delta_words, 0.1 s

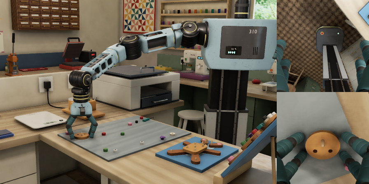R -216 432 1228, 0 100 0, -97 0 -24, 58, tips 19 -37 131, 19 37 131, -19 37 131, -19 -37 131. L 568 105 1172, 0 100 0, -100 0 3, 112, tips 19 66 131, 19 -66 131, -19 -66 131, -19 66 131. Base. Camera 455, 0 21 98, 100 -2 0

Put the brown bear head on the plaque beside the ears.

R down 1 tipaway 0 close 4t500506500i500494500m500494500r500505500 L right 0 B500500500
